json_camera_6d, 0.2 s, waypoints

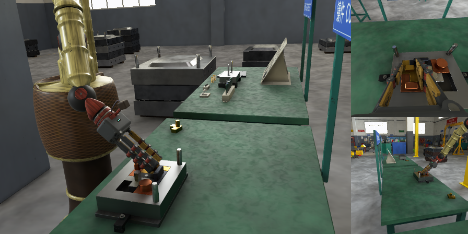R -68 126 918, 75 66 -1, -30 33 -90, 39. Camera 501, -5 -94 -33
{"arm": {"position": [-0.068, 0.126, 0.918], "rotation": [0.586, -0.677, -0.445, -0.301, 0.328, -0.896], "gripper": 0.039}}

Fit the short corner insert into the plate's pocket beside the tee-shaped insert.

{"arm": {"position": [-0.069, 0.126, 0.919], "rotation": [0.586, -0.677, -0.445, -0.301, 0.328, -0.895], "gripper": 0.045}}
